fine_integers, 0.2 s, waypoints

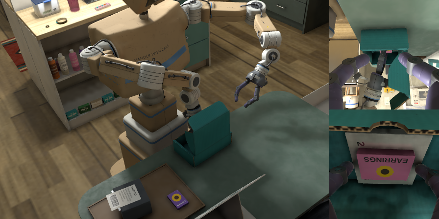R 409 -43 33, 31 -2 -95, 7 100 1, 86, tips 0 -51 146, 0 51 146. L 423 193 130, -5 -72 -69, 100 -7 0, 39, tips 0 28 146, 0 -28 147. Base. Camera 1242 -856 1196, -62 46 -64, 66 75 -9
40870,-4281,3262,1038,28276,-76,8552,0,-5075,14607,0,5137,14644,42287,19254,12954,18172,16979,-7750,3937,0,2827,14628,0,-2770,14667,0,0,0

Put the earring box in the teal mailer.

40861,-4287,3211,1031,28279,-116,9114,0,-5099,14612,0,5584,14645,42291,19267,12956,18177,16982,-7742,3933,0,2852,14634,0,-2766,14685,0,-1,0
